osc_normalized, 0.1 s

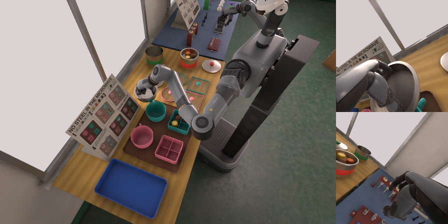R 469 -419 236, 23 8 -97, 91 34 25, 26, tips 17 17 123, 26 76 125, 6 43 74, -13 41 66. L 461 442 184, 1 0 -100, -83 -56 -1, 58, tips 16 5 124, 28 -94 126, 6 -43 75, -13 -40 67. Base. Camera -110 882 1026, 37 -41 -83, -75 -66 -1

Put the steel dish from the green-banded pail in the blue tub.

[0.000, 0.000, 0.000, 0.000, 0.000, 0.000, 0.46, 0.000, 0.000, 0.000, 0.000, 0.000, 0.000, 0.000, 0.000, 0.000, 0.000, 0.000, 0.000, -0.077, 0.145, -0.002, -0.001, 0.000, 0.063, -0.66, 0.000, 0.000, 0.000, 0.000, 0.000, 0.000, 0.000, 0.000, 0.000, 0.000, 0.000, 0.000, 0.000, 0.000, 0.000]
